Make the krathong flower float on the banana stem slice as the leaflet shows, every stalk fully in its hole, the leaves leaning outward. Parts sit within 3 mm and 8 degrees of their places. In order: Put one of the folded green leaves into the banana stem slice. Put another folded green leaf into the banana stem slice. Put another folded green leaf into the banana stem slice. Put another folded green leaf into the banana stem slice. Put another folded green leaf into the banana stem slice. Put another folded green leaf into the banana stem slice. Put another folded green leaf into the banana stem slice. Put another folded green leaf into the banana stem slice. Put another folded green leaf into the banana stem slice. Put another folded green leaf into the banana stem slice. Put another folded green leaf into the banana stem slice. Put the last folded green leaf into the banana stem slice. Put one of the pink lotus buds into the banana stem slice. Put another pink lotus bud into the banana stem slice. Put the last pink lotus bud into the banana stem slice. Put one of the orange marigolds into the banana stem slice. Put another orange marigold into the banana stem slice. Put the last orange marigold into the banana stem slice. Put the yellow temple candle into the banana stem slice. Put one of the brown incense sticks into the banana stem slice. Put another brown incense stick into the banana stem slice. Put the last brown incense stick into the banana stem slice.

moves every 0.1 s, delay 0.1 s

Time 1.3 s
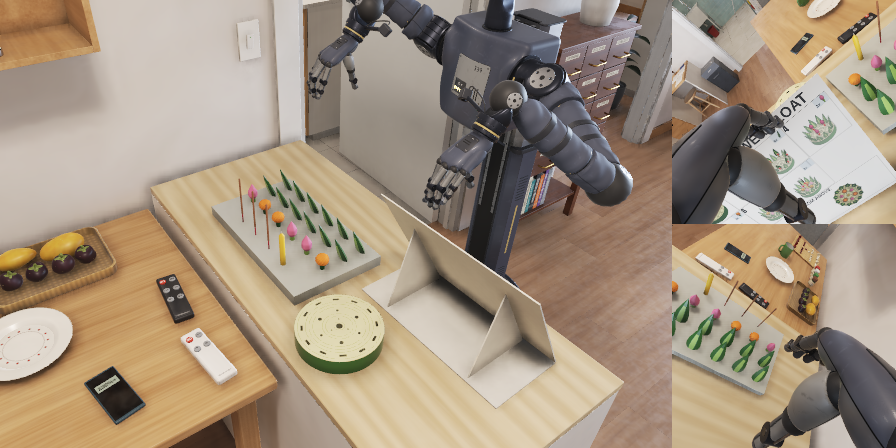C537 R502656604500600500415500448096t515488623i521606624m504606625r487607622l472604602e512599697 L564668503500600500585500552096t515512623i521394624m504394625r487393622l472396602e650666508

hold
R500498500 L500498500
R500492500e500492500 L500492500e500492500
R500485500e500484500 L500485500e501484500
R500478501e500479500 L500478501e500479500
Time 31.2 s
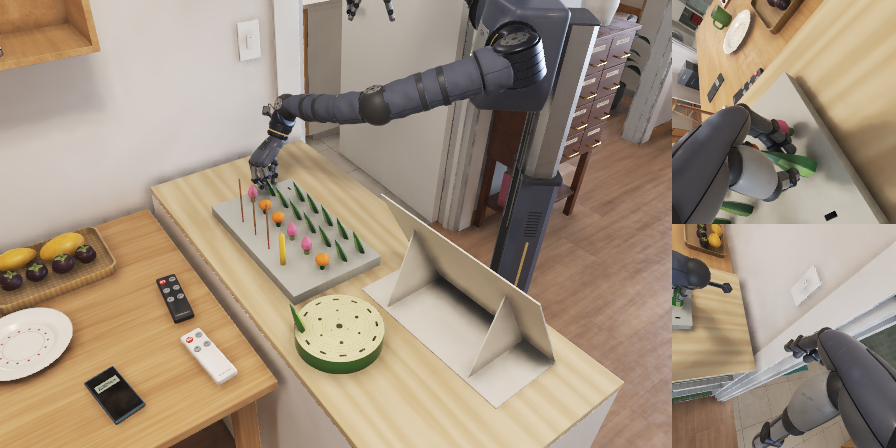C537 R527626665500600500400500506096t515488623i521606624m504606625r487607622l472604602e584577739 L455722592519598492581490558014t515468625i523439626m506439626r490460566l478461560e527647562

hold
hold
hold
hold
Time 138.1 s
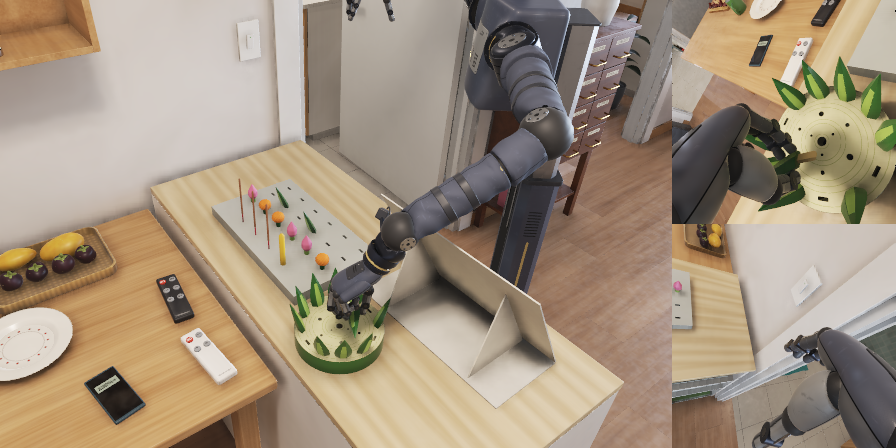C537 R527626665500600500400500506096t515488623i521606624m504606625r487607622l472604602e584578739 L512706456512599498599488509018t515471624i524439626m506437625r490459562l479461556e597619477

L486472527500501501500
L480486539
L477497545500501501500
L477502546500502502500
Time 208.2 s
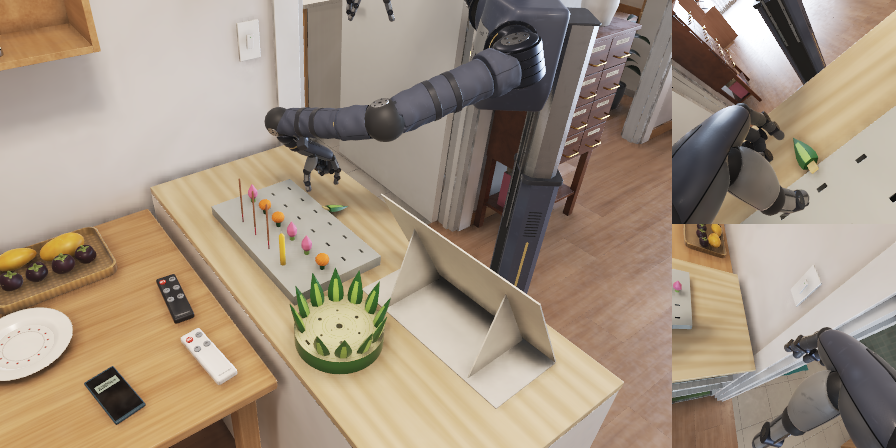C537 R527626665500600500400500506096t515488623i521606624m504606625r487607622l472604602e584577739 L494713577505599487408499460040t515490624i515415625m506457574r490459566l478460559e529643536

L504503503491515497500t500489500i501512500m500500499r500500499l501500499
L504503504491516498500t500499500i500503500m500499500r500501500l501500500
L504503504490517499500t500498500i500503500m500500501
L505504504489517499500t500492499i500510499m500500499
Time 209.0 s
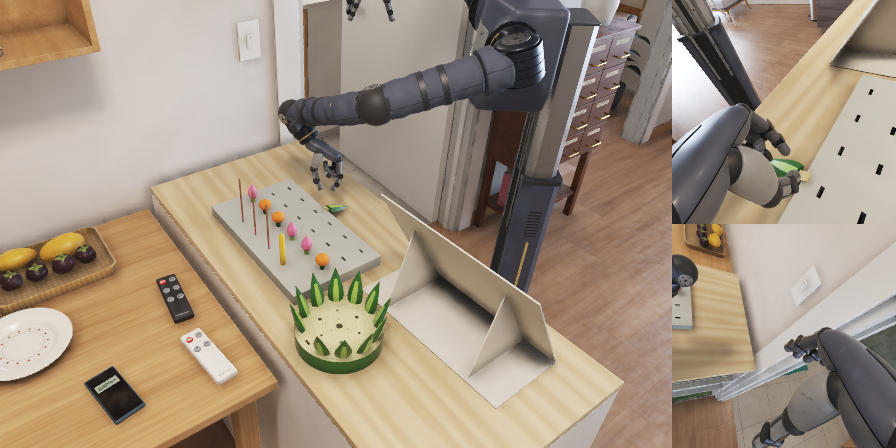C537 R527627665500600500400500506096t515488623i521606624m504606625r487607622l472604602e584578739 L498717579494591459400498509022t515479624i516427625m507456574r490460565l479461559e525643555

L506507504489518503500
L506508503490517503500
L507508502490517504500t500501500
L507508502491517504500
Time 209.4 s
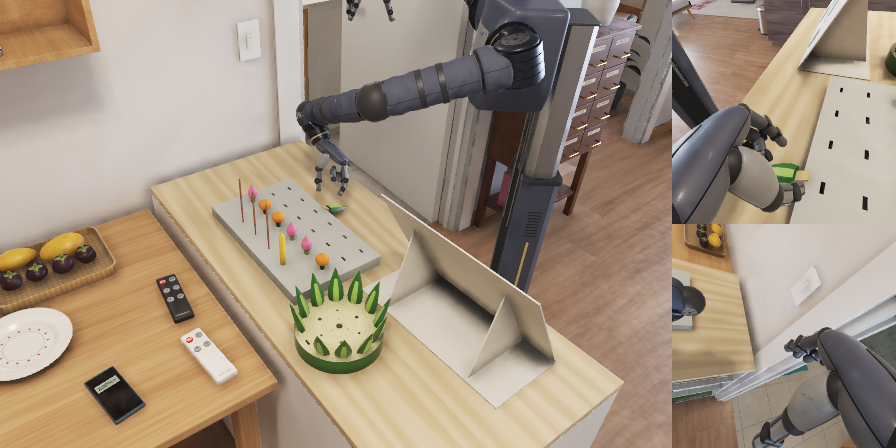C537 R527626665500600500400500506096t515488623i521606624m504606625r487607622l472604602e584578739 L500720580478583449406497535029t515483624i515423626m506456574r490460566l479461560e526644561

L507509503491517504500
L506509502492516505500
L506509502493515506500
L505508501493514506500
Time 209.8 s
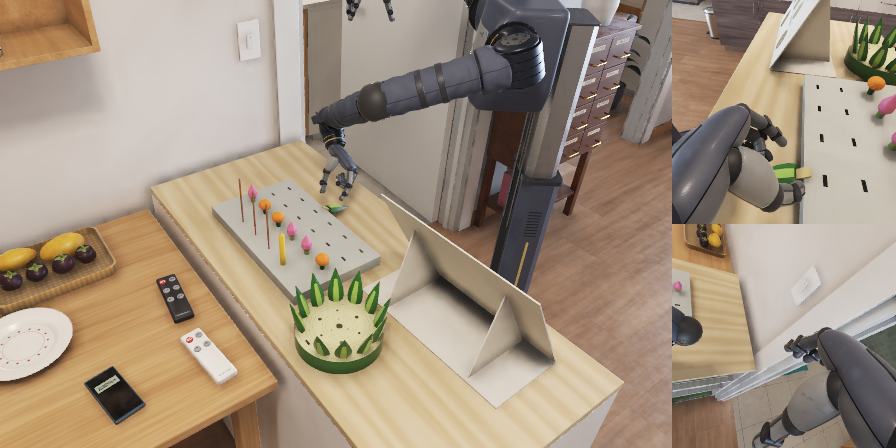C537 R527626665500600500400500506096t515488623i521606624m504606625r487607622l472604602e584578739 L502723581459574447418496557029t515484624i515423626m506456574r490460566l479461560e527646564

L505508501494514505500
L505507501495513505500
L505507501495511505500e502501508
L504507500496510505500
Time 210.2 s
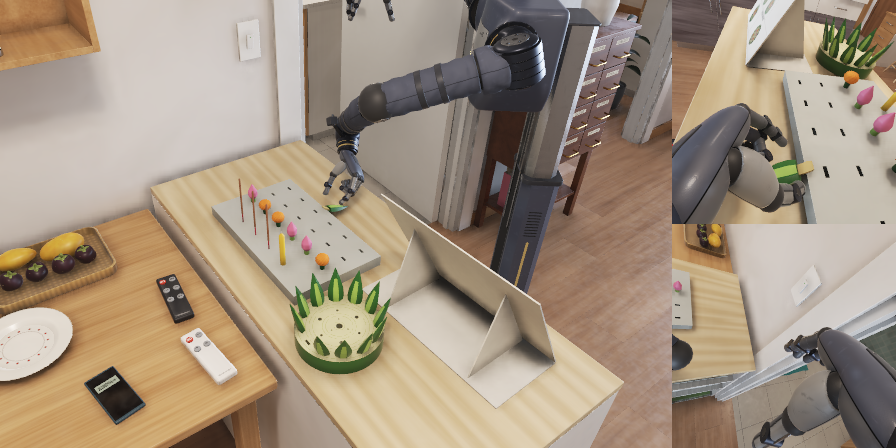C537 R527626665500600500400500506096t515488623i521606624m504606625r487607622l472604602e584578739 L503726581444566450431496572029t515484624i515423626m506456574r490460566l479461560e528647567

L504506501497508504500
L503503500498505502500
hold
hold
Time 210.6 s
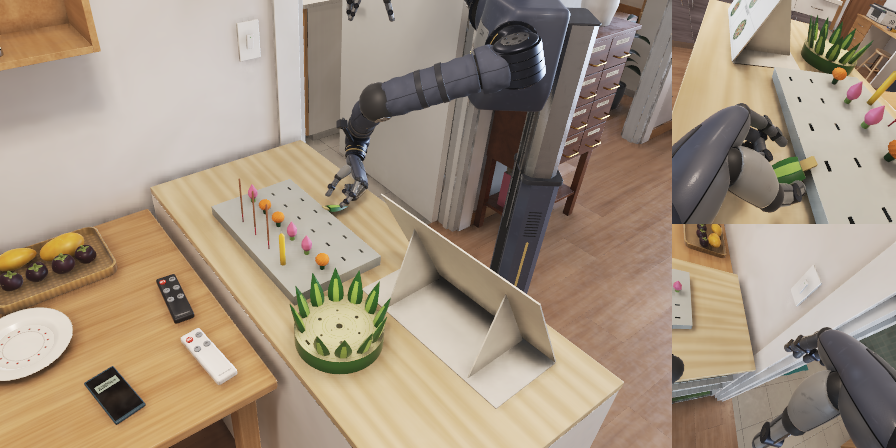C537 R527626665500600500400500506096t515488623i521606624m504606625r487607622l472604602e584577739 L504727582437562453437496578029t515484624i515423626m506456574r490460566l479461560e528648568

hold
L499505500
L499510501
L500512501
L500512500e505512502
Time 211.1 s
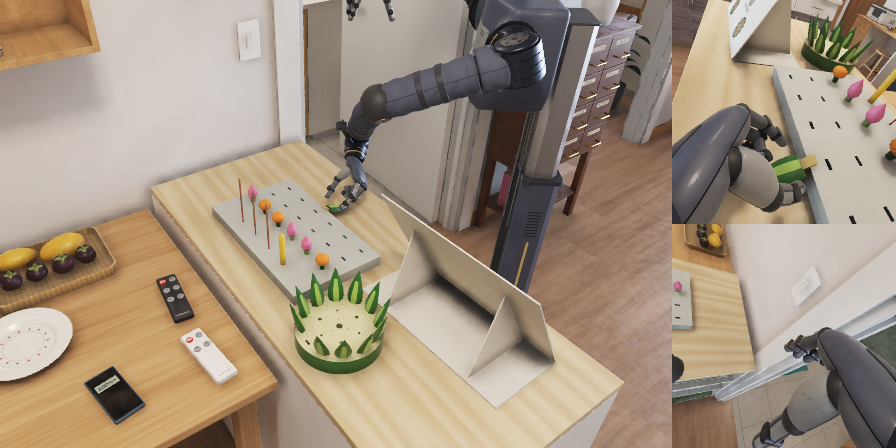C537 R527626665500600500400500506096t515488623i521606624m504606625r487607622l472604602e584577739 L503730582438562453437496577029t515484624i515423626m506456574r490460566l479461560e529650570

L500511500e506513499
L500508499e505511499
L500505500e503506500
L500503500
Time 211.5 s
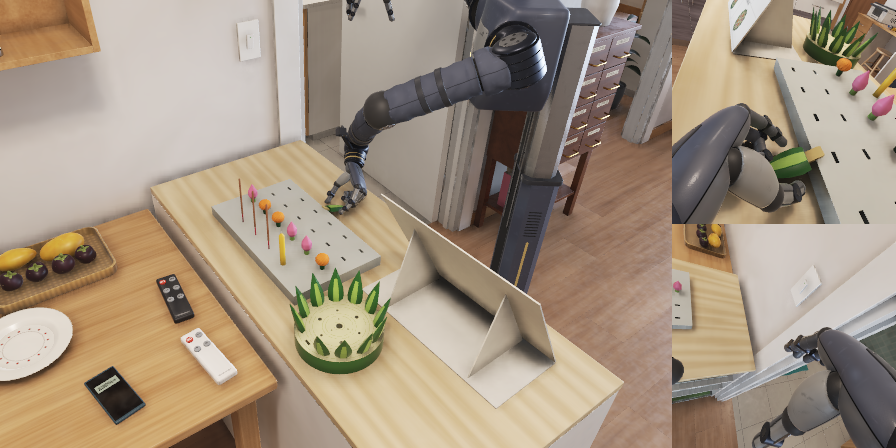C537 R527626665500600500400500506096t515488623i521606624m504606625r487607622l472604602e584577739 L503734581438562452437496577029t515484624i515423626m506456574r490460566l479461560e531655570

L500502501
Le502505498
hold
hold
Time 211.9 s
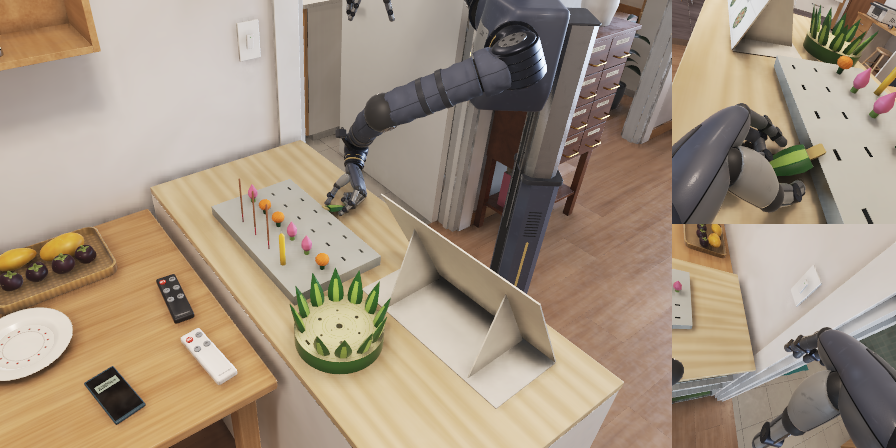C537 R527626665500600500400500506096t515488623i521606624m504606625r487607622l472604602e584577739 L503735582438562453437496577029t515484624i515423626m506456574r490460566l479461560e532656569

hold
hold
Lt500495500i500505500
hold
Lt500495500i500506500
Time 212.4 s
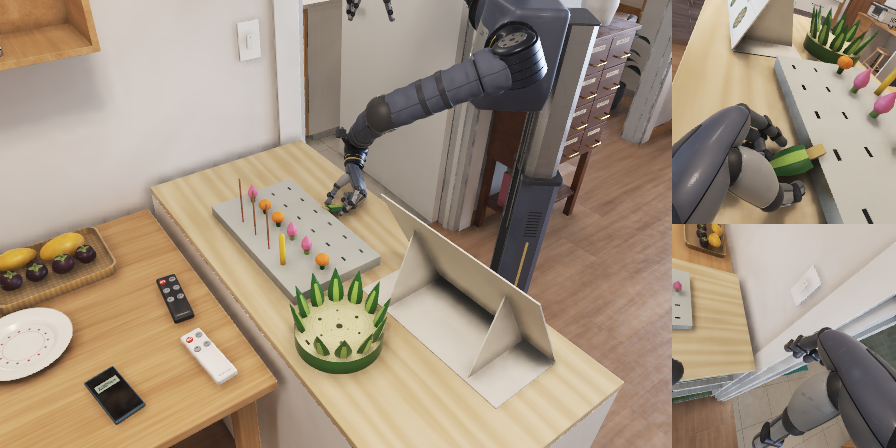C537 R527626665500600500400500506096t515488623i521606624m504606625r487607622l472604602e584577739 L503735582438562453437496577026t515482625i515425626m506456574r490460566l479461560e532656569

Lt500495500i500506500
Lt500496500i500506500
Lt500496500i500506500
Lt500497499i500504499
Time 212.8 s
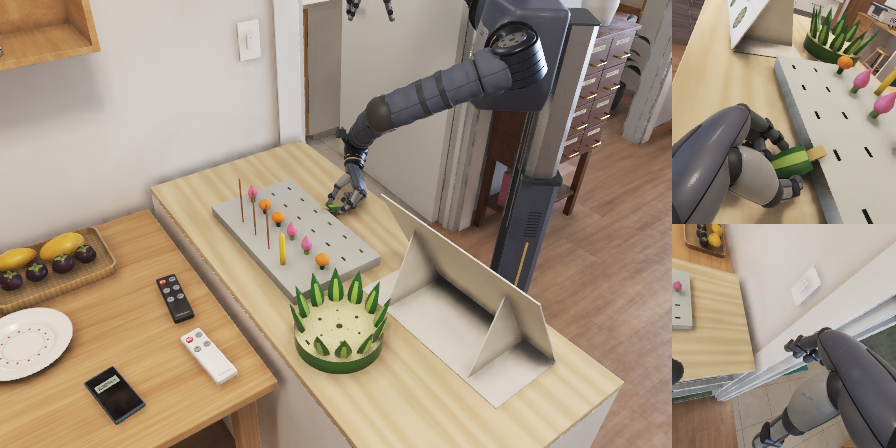C537 R527626665500600500400500506096t515488623i521606624m504606625r487607622l472604602e584577739 L503735582438562453437496577019t515477625i515430626m506456574r490460566l479461560e532656569

Lt500494498i500506498m500500498r500500498l500500498
Lm500500497r500500497
Lt500492499i500507499m500500497l501500497
Li501507499m500500497r500500497
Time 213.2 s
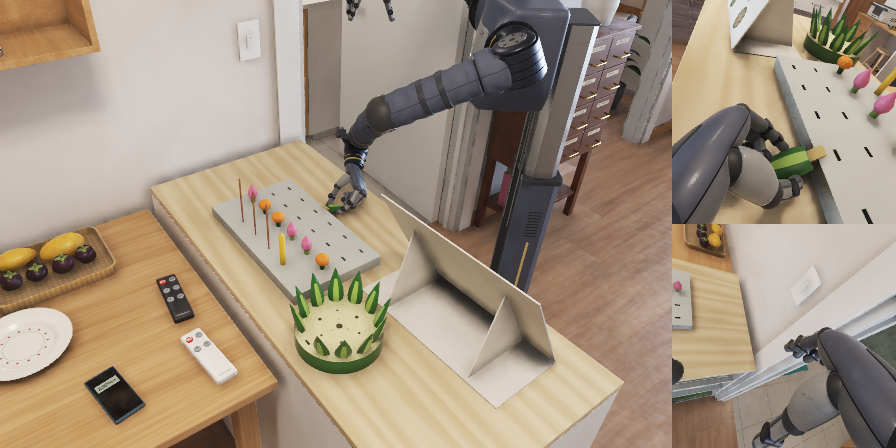C537 R527626665500600500400500506096t515488623i521606624m504606625r487607622l472604602e584577739 L503735582438562453437496577018t515477624i515431625m506456572r490460564l479461558e532656569

Lm500500497r500500497l501500498
Lt501493499m500500497l500500498
hold
Lm500500498r499499498l500499498
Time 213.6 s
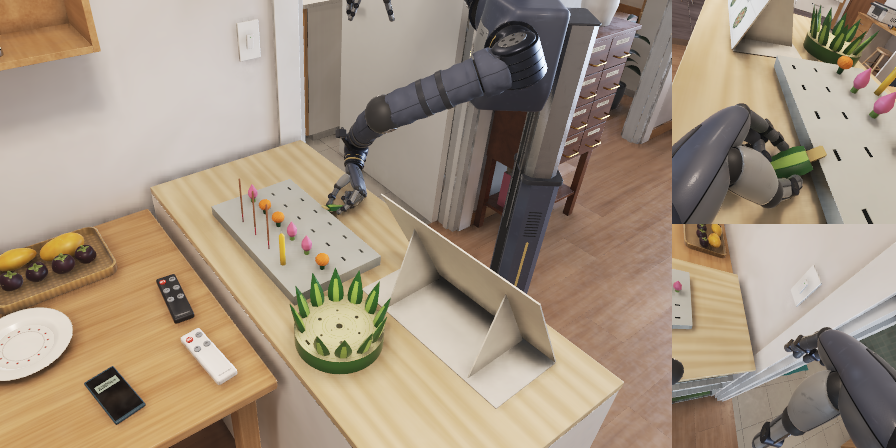C537 R527626665500600500400500506096t515488623i521606624m504606625r487607622l472604602e584577739 L503735582438562453437496577018t515477625i515431626m506456568r491460561l479461555e532656569

L500499500
L500498500
L500496499
L500494499r500498499
L500492500
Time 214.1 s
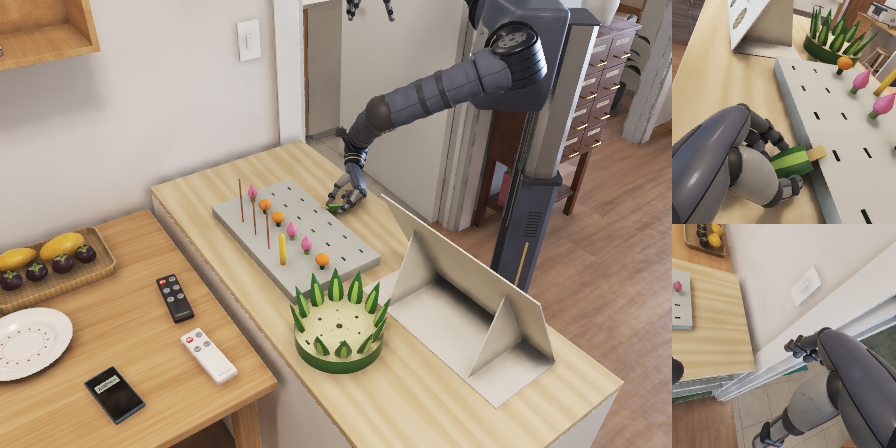C537 R527626665500600500400500506096t515488623i521606624m504606625r487607622l472604602e584577739 L503734582438562453437496577018t515477625i515431626m506456566r490460560l479460554e531655568

L500492500
L501495500
hold
hold
